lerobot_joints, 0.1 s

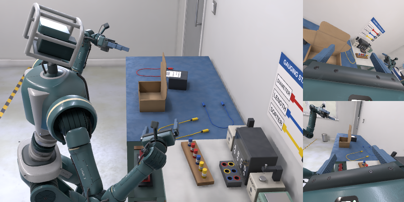R joints 4 32 45 120 -66 88 -59, 366 -317 249, 52 85 -7, 81 -46 37, 110. L joints 25 40 30 126 -89 83 15, 426 287 325, 71 -68 -19, -57 -71 42, 110. Torso joints 364. Base. Camera -115 -1280 1003, 35 78 -51, 92 -40 2
{"right_j1.pos": 4.0, "right_j2.pos": 32.4, "right_j3.pos": 44.6, "right_j4.pos": 120.5, "right_j5.pos": -65.8, "right_j6.pos": 88.3, "right_j7.pos": -59.2, "right_grip.pos": 100, "left_j1.pos": 24.6, "left_j2.pos": 40.2, "left_j3.pos": 29.5, "left_j4.pos": 126.2, "left_j5.pos": -89.3, "left_j6.pos": 82.9, "left_j7.pos": 14.9, "left_grip.pos": 100, "t1.pos": 363.8, "forward.pos": 0.0, "left.pos": 0.0, "turn_left.pos": 0.0}

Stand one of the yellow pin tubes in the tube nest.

{"right_j1.pos": 4.1, "right_j2.pos": 32.4, "right_j3.pos": 44.5, "right_j4.pos": 120.5, "right_j5.pos": -65.9, "right_j6.pos": 88.3, "right_j7.pos": -59.1, "right_grip.pos": 100, "left_j1.pos": 24.5, "left_j2.pos": 40.1, "left_j3.pos": 29.6, "left_j4.pos": 126.2, "left_j5.pos": -89.3, "left_j6.pos": 83.0, "left_j7.pos": 14.8, "left_grip.pos": 100, "t1.pos": 363.8, "forward.pos": 4.7, "left.pos": -9.8, "turn_left.pos": 0.5}
